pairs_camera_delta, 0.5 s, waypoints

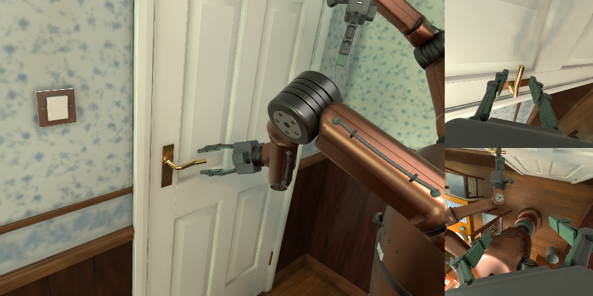R 351 -258 1006, -27 96 11, 27 -3 96, 138. L -52 42 1100, -84 10 54, 12 99 1, 55. Camera 1511, 11 -91 -39

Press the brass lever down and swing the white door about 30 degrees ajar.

R: position x=+0 y=+0 z=+0 | L: position x=-35 y=+5 z=+26 rotation rx=+0.0 ry=+0.1 rz=+0.1 grip=-24
